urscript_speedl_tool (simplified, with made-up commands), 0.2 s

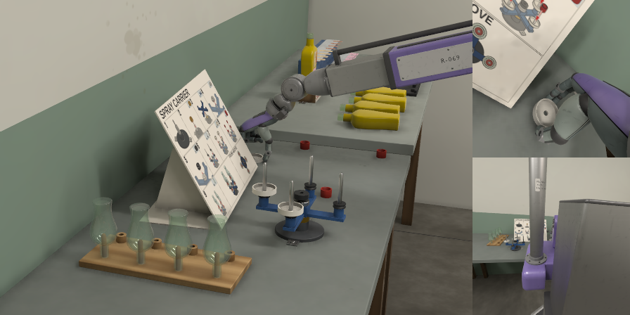R 59 704 2029, 0 100 0, -96 0 30, 51, tips 15 11 122, 24 76 123, 7 78 123, -8 31 78, -18 32 70. Base. Camera 720, 1 33 94, 100 -2 0

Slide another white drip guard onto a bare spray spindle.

speedl(in_tool([0.000, 0.000, 0.000, 0.00, 0.00, 0.00]), a=5)
rq_move(159)
set_thumb([0.000, 0.027, -0.002])
set_index([-0.002, 0.008, 0.000])
set_middle([0.000, -0.017, -0.002])
set_ring([0.000, 0.000, 0.000])
set_little([0.000, 0.000, 0.000])
set_base([0.000, 0.000, 0.00])
